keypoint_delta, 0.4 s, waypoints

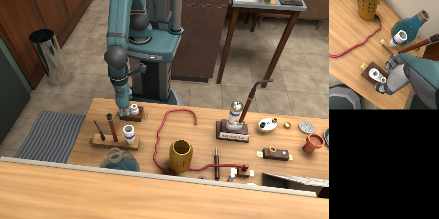R -143 750 655, 8 88 47, -12 48 -87, 37, tips 16 20 124, 23 72 99, 5 72 104. Base. Camera 832, 0 77 64, 100 -1 0

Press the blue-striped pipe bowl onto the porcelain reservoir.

R523452474450526469474510452t500500499i500500500m500501500 B500500500
